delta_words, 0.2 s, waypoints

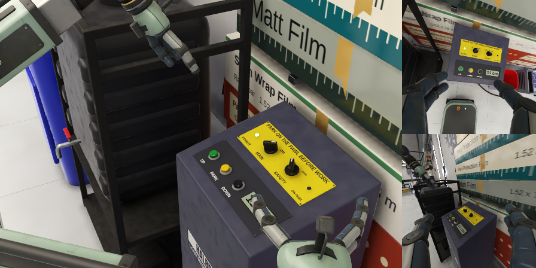R 146 512 517, 13 9 99, 99 2 -13, 126, tips 0 -75 146, 12 74 147, -12 74 147. L -51 503 951, 50 87 5, 48 -22 -85, 83, tips 0 54 146, 12 -46 147, -12 -46 147. Camera 1666, -1 59 81, 100 2 0

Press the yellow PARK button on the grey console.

R right 0 L right 33 down 40 near 20 tipaway 3 ccw 2 tipright 3 close 17t500492500i500512500m500512500
